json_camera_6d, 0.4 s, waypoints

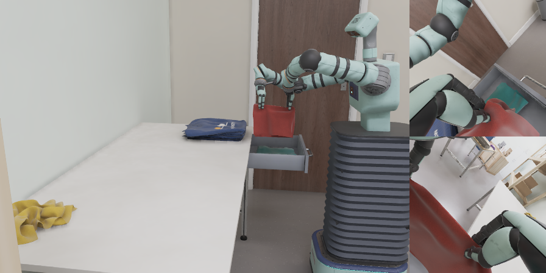R 303 -158 2026, 0 97 25, -18 25 -95, 0, tips 14 30 104, 18 42 105, 3 42 106. L 448 -151 2003, 0 97 25, -18 25 -95, 0, tips 12 -30 105, 18 -41 105, 3 -40 106. Base. Camera 1359, 0 -97 -25
{"right": {"position": [0.303, -0.158, 2.026], "rotation": [0.984, 0.046, -0.175, -0.181, 0.249, -0.951], "gripper": 0.000, "thumb": [0.014, 0.030, 0.104], "index": [0.018, 0.042, 0.105], "middle": [0.003, 0.042, 0.106]}, "left": {"position": [0.448, -0.151, 2.003], "rotation": [0.984, 0.043, -0.173, -0.178, 0.249, -0.952], "gripper": 0.000, "thumb": [0.012, -0.030, 0.105], "index": [0.018, -0.041, 0.105], "middle": [0.003, -0.040, 0.106]}, "base": [0.000, 0.000, 0.000]}

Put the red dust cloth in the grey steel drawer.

{"right": {"position": [0.339, -0.136, 2.148], "rotation": [0.986, 0.042, -0.159, -0.165, 0.247, -0.955], "gripper": 0.000, "thumb": [0.019, 0.070, 0.079], "index": [0.014, 0.014, 0.088], "middle": [0.004, 0.027, 0.096]}, "left": {"position": [0.483, -0.130, 2.125], "rotation": [0.987, 0.043, -0.157, -0.163, 0.244, -0.956], "gripper": 0.000, "thumb": [0.019, -0.073, 0.078], "index": [0.014, -0.013, 0.088], "middle": [0.005, -0.024, 0.095]}, "base": [0.000, 0.000, 0.000]}
